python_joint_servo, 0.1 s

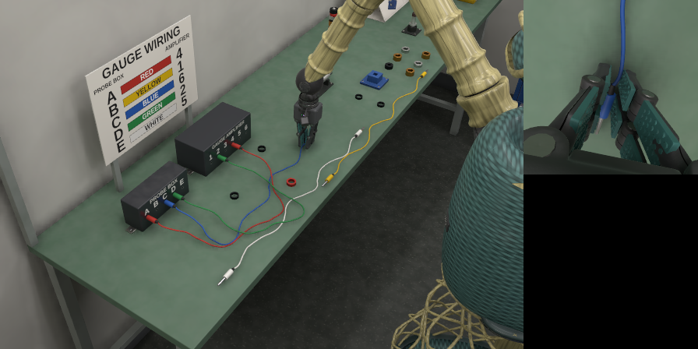R joints 145 18 -17 116 -10 -26 93, 611 -458 19, 0 0 -100, 95 -31 0, 12. Torso joints 589. Base. Camera 454 1111 1226, 15 -74 -65, -98 -19 0
arm.servo_j([2.527, 0.308, -0.293, 2.027, -0.167, -0.448, 1.617])
arm.gripper.move(0.012)
torso.move(0.589)
base.move(0.000, 0.000, 0.000)

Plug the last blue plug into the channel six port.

arm.servo_j([2.560, 0.298, -0.299, 2.029, -0.162, -0.478, 1.613])
arm.gripper.move(0.000)
